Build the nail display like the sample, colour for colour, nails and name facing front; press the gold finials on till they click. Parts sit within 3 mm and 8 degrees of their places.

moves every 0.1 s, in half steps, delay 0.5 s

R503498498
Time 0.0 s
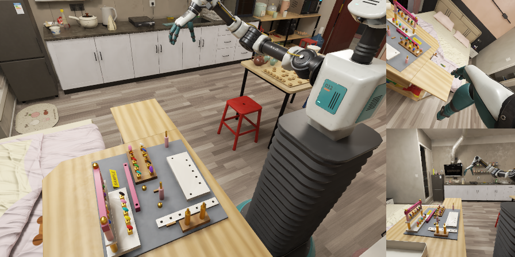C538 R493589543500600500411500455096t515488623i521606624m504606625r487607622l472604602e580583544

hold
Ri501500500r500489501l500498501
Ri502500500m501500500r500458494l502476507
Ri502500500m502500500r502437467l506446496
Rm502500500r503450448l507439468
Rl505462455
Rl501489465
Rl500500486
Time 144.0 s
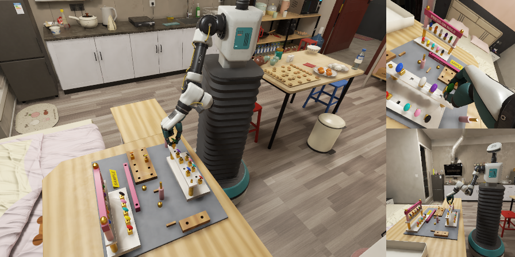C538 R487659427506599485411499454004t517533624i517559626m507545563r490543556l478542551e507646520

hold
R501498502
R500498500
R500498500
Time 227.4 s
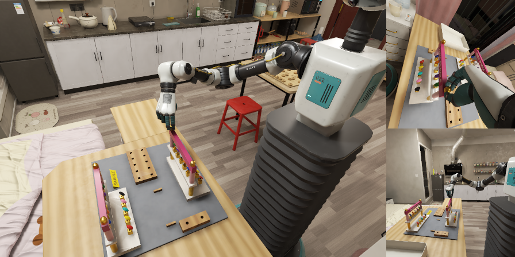C538 R485644436503600499495500400011t516533624i524561625m506558625r490543556l478541551e545619503

R502496499
hold
hold
hold
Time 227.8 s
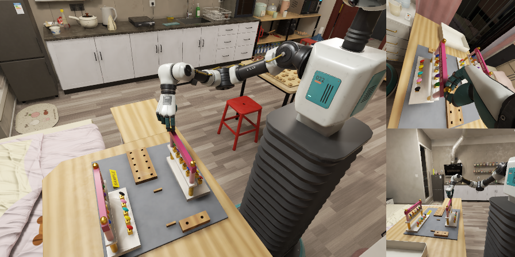C538 R485645436503600499495499400011t516533624i524560625m506558625r490543556l478541551e545620503

hold
hold
Rt500511497i499494498m500496498
R503500500t500504499i500498499m500498499
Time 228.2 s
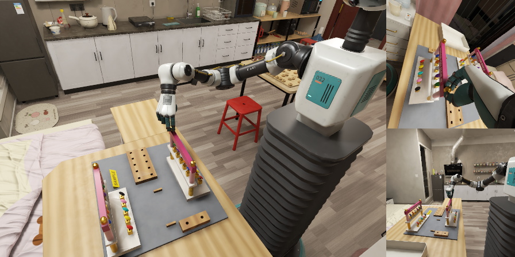C538 R485645436503600499495499400010t516534624i524560625m506558625r490543556l478541551e545620503

Rt500499500i500501500m500501500
Rt500497500i500503500m500503500
Rt500495500i500505500m500505500
Rt500490500i500510500m500513500r500499502l501498502
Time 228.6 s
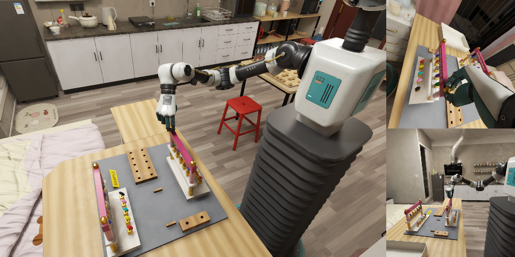C538 R485645436503600499495499400010t516534624i524560625m506558625r490543556l478541551e545620503

Rt500493500i500507500m500510500r500498506l500498505
Rt499496500r500499504l500498505
Rr500499507
hold
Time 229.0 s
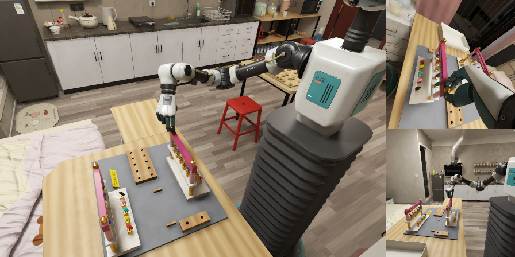C538 R485645436503600499495499400014t516531625i524562625m507559625r490543556l478541551e545620503

R502494499r500499504l501500502
R502484499r500500502
R502472499
R503466498l500500502
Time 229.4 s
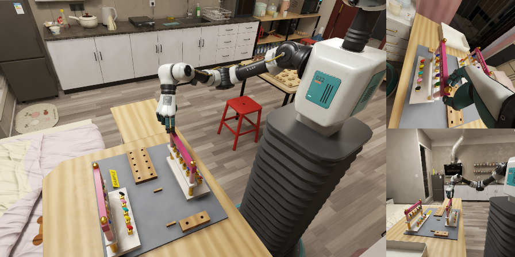C538 R485646436504600499495500400032t516523625i524570625m507570625r490541560l478539555e545620503

R503468498
R502478499
R502488499
hold
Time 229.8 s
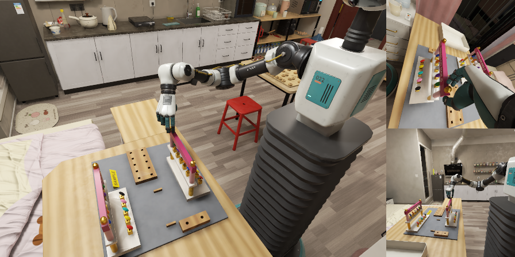C538 R485645436503600499495499400032t515523625i524570625m507571625r490540565l479539557e545619503

hold
hold
hold
R502498496
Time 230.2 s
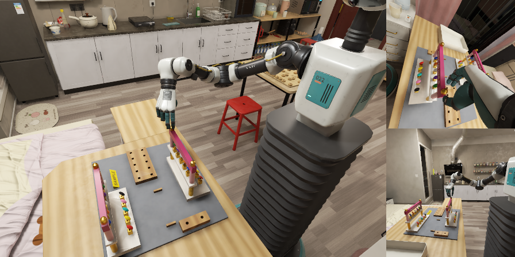C538 R485639436503600499495499400033t515523625i524570625m507571625r490540566l479539559e544617504

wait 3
Rt503501500i500503500
Rt525512498i501519500m500510503r500500502l500500501
Rt546533487i502543494m500533503r498506531l500499511
Rt548551471i502560479m499564490r494545554l493519539
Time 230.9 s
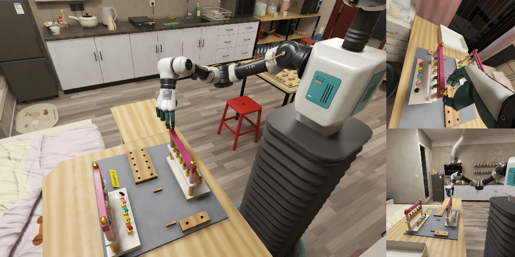C538 R485639436504600499495499400033t515523625i524570625m507571625r490540566l479539559e543617503

Rt524560458i501552472m498561481r490594533l482561539
Rt496551461i500528480m498544476r492595499l477581512
Rt487530476i500509491m499516488r500556481l486559491
Rt491511492i499496504m499507494r501514490l498521488
Rt497496504i494478518m499487510r501498502l502504496
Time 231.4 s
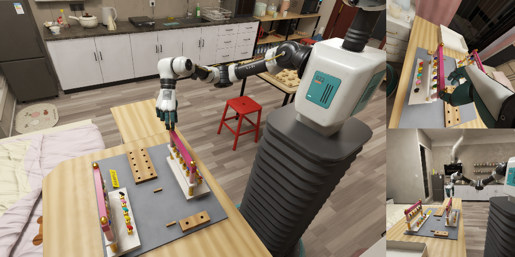C538 R485639436503600499495499400036t531529624i525583626m507577627r491540568l479539560e543617503

Rt495482511i491449526m499440518r503459518l503486508
Rt485468512i492426519m501404491r506415502l510446509
Rt473458504i497435506m502417456r508412465l516425483
Rt470463496i500459497m499458453r506448449l514443462
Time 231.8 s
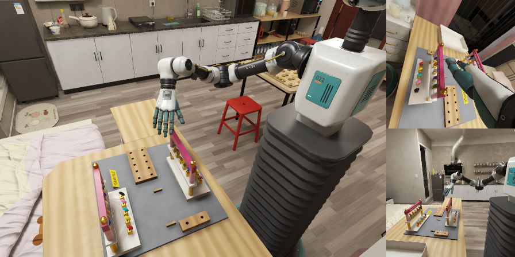C538 R485639436503600499495500400033t565596579i526642600m505647608r480634607l459607599e543617503

Rt480475494i501487497m500489475r503485463l510479463
Rt489488496i500497499m501498493l504497481
Rt494493496i499503500m501500497r500499495l501500493
R502494499497498500500t492493497i499502500
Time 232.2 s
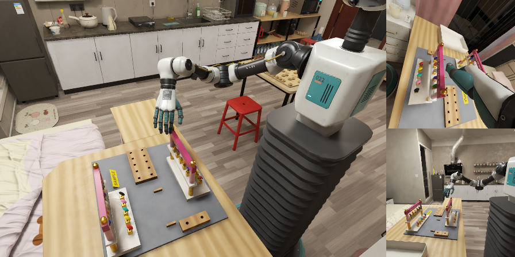C538 R485639436503600499495499400000t552585587i517590628m506585623r484593620l464596602e543617503

R502484499493494498500t493497497i499502500
R500480503483486495500t495499499i499502501r500500499l500500499
R499484506468476492500t498500499i499502500
R496492508461472490500i499502500
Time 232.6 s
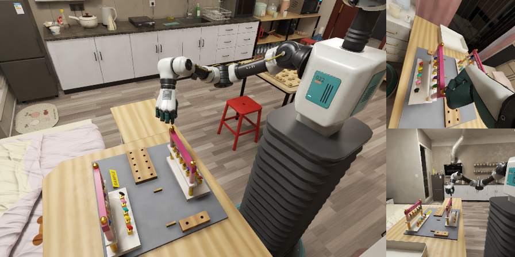C538 R485639436503600499495499400000t530551586i518543623m506544577r490540569l478539563e543617503

R495496507464474490500t499501498i499502500
R497498502473478491500i499502500
R502506499483486495500t500502498i500502501
R503508498493494498500
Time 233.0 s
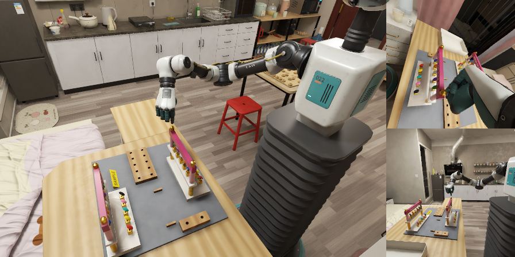C538 R485637436505600494500494400000t522543584i518546624m506544575r490540566l478539560e543615505

Rt500501498
Ri500502501
hold
hold
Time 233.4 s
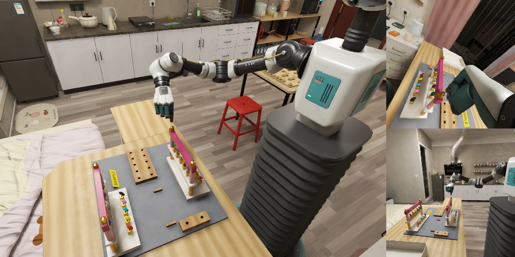C538 R484637437514595473516470406000t521543583i518545623m506544575r490540566l478539559e541613505

hold
R503500498
R503504498
R504508499
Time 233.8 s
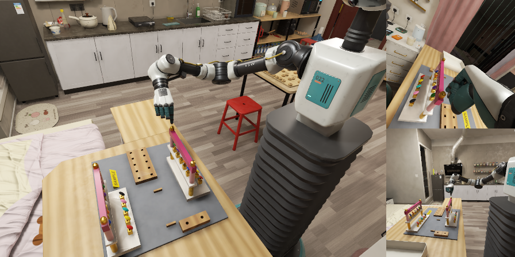C538 R485638436516594470518467407000t521544581i518547624m506544575r490540566l478539559e541613504

R504510499
R504510499
R502508499
R502508499
R502508499
R503510500
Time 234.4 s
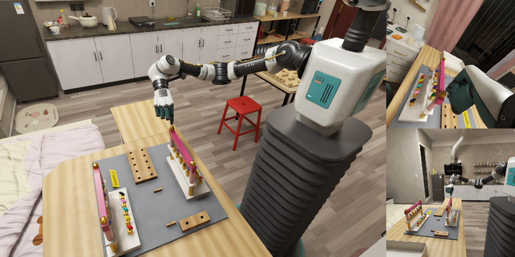C538 R485639436516594470518467407000t521544581i518547624m506544575r490540566l478539559e541614504

R503514500500500500500i499501500
R503518500
R500520500
R500524500i499502501
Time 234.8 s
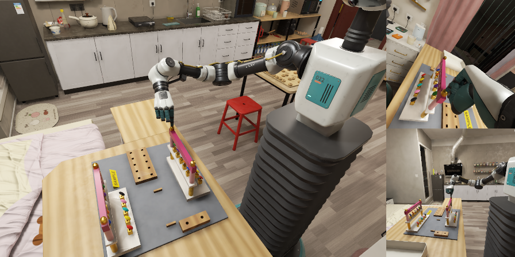C538 R485642436516594470518467407000t521544581i518547624m506544575r490540566l478539559e542615503

R500530500i499501500
R501534502i499502501
R500538500i500499500
R500544500i499501500
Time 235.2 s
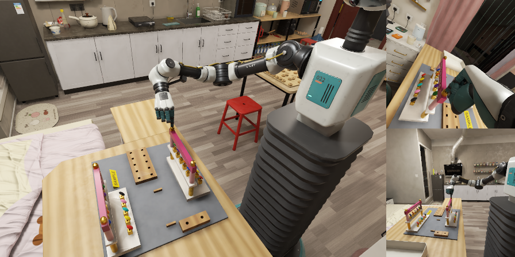C538 R485642436516594469518467408000t521544581i517547624m506544575r490540566l478539559e542615503

R498500497502500499500i500498499
Ri500497499
Ri500497499
Ri499500500
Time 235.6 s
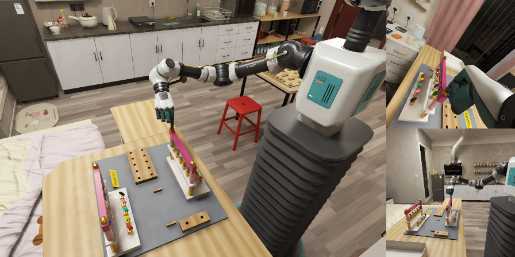C538 R485642436515594468518466408000t521544581i517551625m506544575r490540566l478539559e542616503

hold
hold
R506484498503500500500
R504464499i500499500
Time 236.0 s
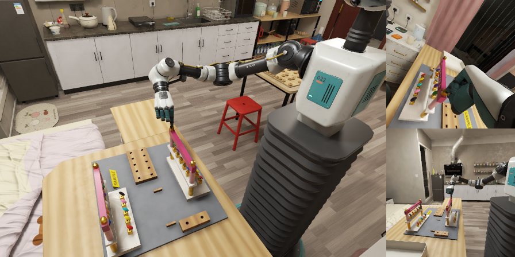C538 R484642437516594468518466408000t521544581i517548624m506544575r490540566l478539559e542615503

R502444499
R502442499
R503460498i500501500
hold
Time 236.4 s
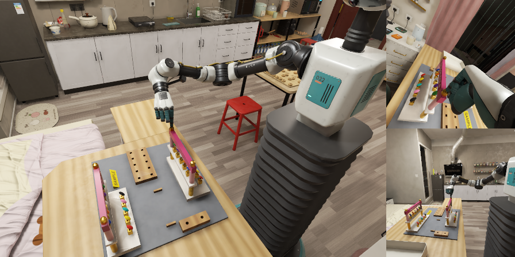C538 R485642436516594468518466408000t521544581i517548625m506544575r490540566l478539559e542615503

hold
hold
R502486499
R505476496
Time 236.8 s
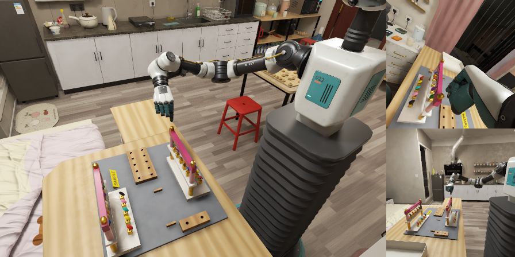C538 R485635436516594469518467407000t521544581i517547624m506544575r490540566l478539559e541612505

R510476487
R518484468
R531492439
R546496410
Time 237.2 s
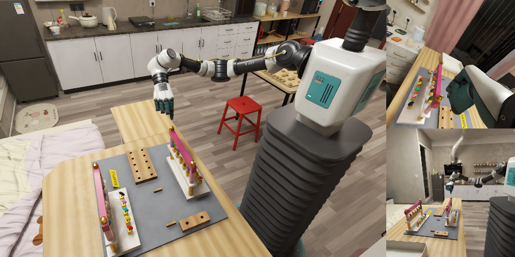C538 R485632436516594469518467407000t521544581i517548624m506544575r490540566l478539559e540611505

R557498386
R563496371
R563498368
R563506373
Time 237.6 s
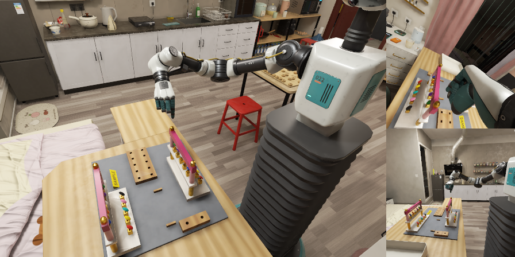C538 R487629432516594469518467407000t521544581i517548624m506544575r490540566l478539559e540611505

R555522392
R545538415
R527542448
R516534475
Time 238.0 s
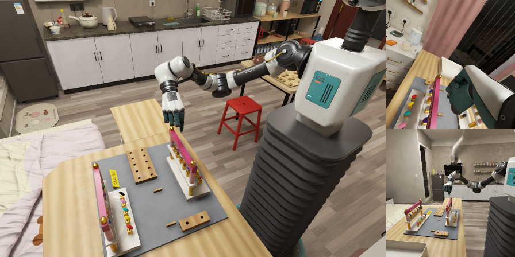C538 R497629409516594470518467407000t521544581i517548624m506544575r490540566l478539559e540623491

R507518492
hold
hold
hold
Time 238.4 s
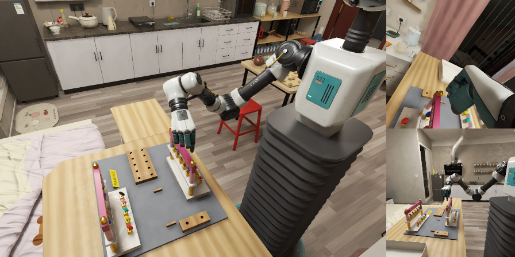C538 R506633390516594470518467407000t521544581i517548624m506544575r490540566l478539559e547637466

hold
R502500499
R502504499
R502508499
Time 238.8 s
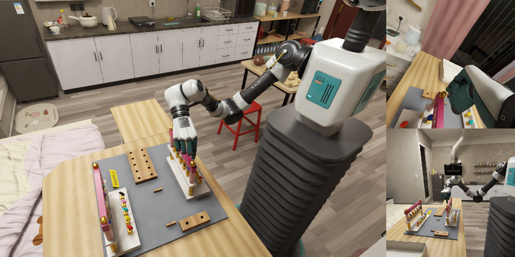C538 R507638387516594469518467407000t521544581i517548624m506544575r490540566l478539559e550640462

R502508499
R502510499
R503510498
R504510499
R504508499
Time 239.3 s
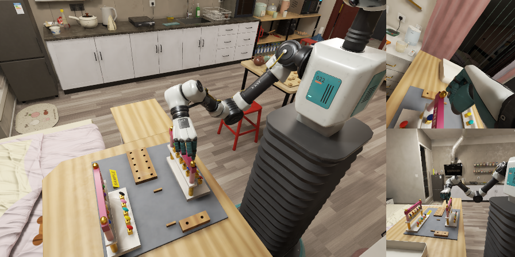C538 R507639387516594469518467407000t521544581i517548624m506544575r490540566l478539559e551640461

R503510500i499503501
R503514500
R503518500
R501520502i500502501
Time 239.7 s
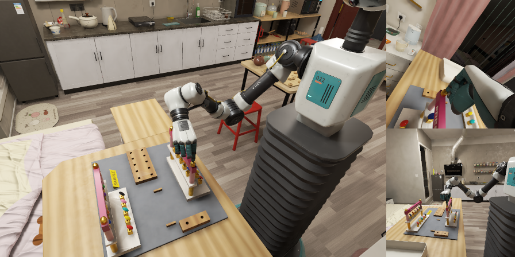C538 R507642387516594469518467407000t521544581i517548624m506544575r490540566l478539559e551641461

R500524500
R500530500i500499500
R502534499i500497499
R502538499i501495498
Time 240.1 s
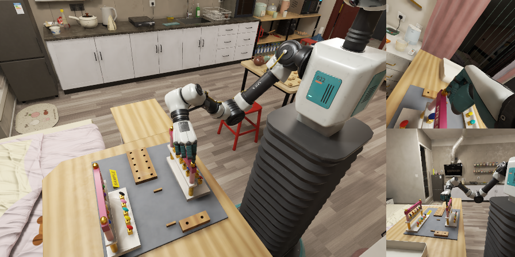C538 R507642387515594469518466408000t521544581i517550625m506544575r490540566l478539559e552641462

R500544500506500498500
R500548500
R498500497502500499500
Ri501495498
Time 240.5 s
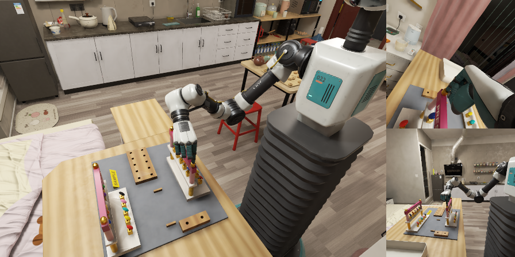C538 R507643387515593468518465408000t521544581i517550625m506544575r490540566l478539559e552641462

hold
hold
R503504500501500502500
Ri500499500
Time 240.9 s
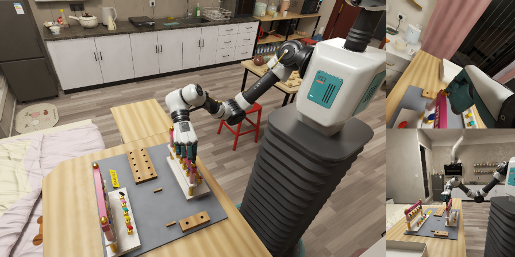C538 R508643386515593467519465408000t521544581i517549625m506544575r490540566l478539559e552641462

R503494500i500498500
R502476499i500497499
R502456499
R502442499i499500500
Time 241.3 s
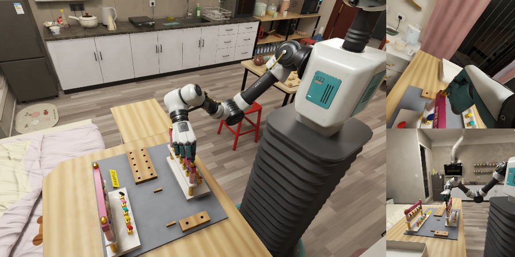C538 R507642386515593467518465408000t521544581i518546623m506544575r490540566l478539559e552641462

R504450499t500501500i499504502
R504468499
Ri500502501
Ri500502501
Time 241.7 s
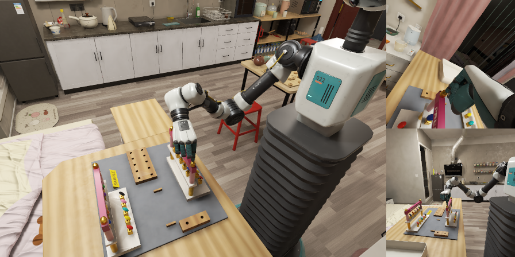C538 R507640386515593467518465408000t521543581i518544623m506544575r490540566l478539559e552641462

hold
hold
R502488499
R503478500
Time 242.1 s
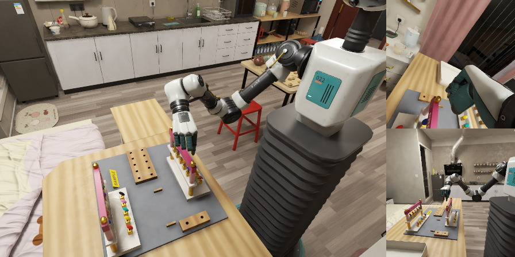C538 R507632386515593467519465408000t521544581i518546624m506544575r490540566l478539559e548638461

R509470505
R519468511
R528466516
R533466519
R535466521
R535468521
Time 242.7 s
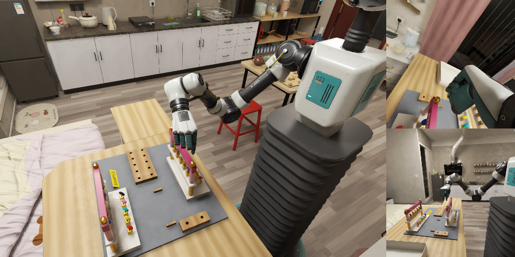C538 R507631386515593467519465408000t521544580i518547624m506544575r490540566l478539559e547637461

R535468521
R535470521
R525476516
R516486508
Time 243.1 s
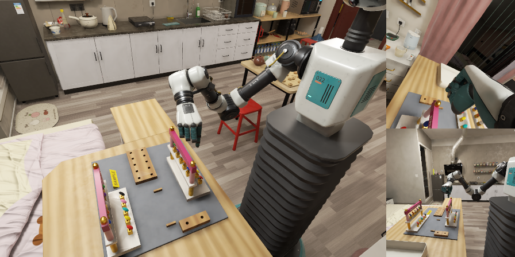C538 R510625389515593467519465408000t521544580i518547624m506544575r490540566l478539559e546636465

hold
hold
hold
R502498499t500500501i499503501
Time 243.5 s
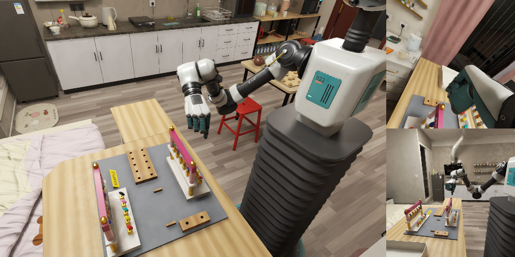C538 R517619394514593467519465408000t521544580i518547624m506544575r490540566l478539559e545634474

Rt499499514i499516504m499500509
Rt497484537i501533505m499510531
Rt495456541i502543501m499540546
Rt495447526i505537498m501553539l501500500
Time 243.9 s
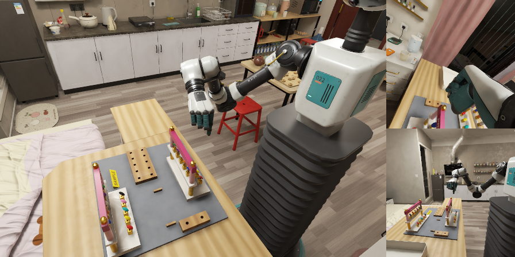C538 R519617395515593467519465408000t521544580i518547624m506544575r490540566l478539559e545633476

Rt498462507i505527496m501545518
Rt499482498i505517496m501527503
Rt500493498m500513499
Ri501503499
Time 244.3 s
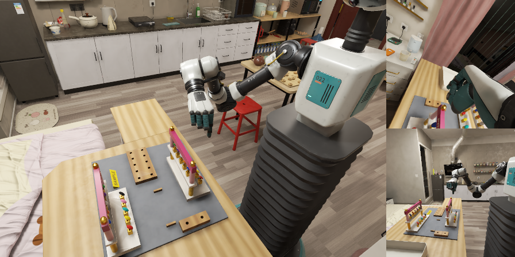C538 R519617395515593467519465408000t520542598i517563628m505544588r490540566l478539559e545633477

Rm500503500
hold
hold
hold
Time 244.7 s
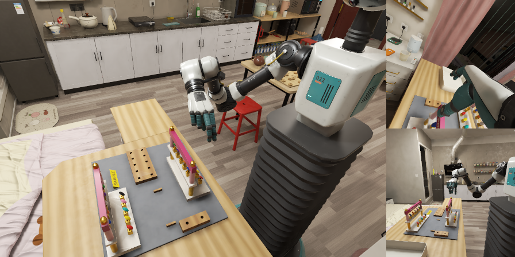C538 R519617395515593467519465408095t515491624i523603625m506599626r490540566l479539559e545633477

hold
hold
hold
hold
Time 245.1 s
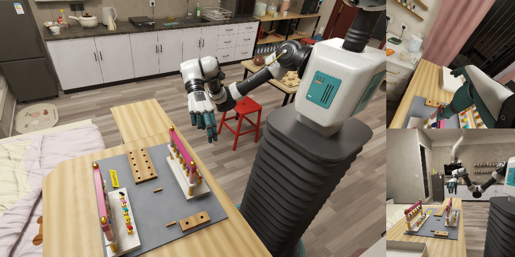C538 R519617395515593467519465408096t515487623i524606624m506606625r490540566l479539559e545633477

hold
hold
hold
hold
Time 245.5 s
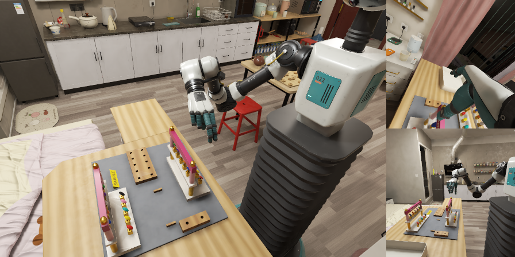C538 R519617395515593467519465408096t515487623i524606624m506607626r490540566l479539559e545633477

hold
hold
hold
hold
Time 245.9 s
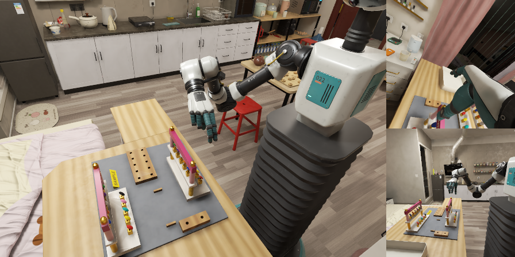C538 R519617395515593467519465408096t515487623i524606624m506607626r490540566l479539559e545633477

done
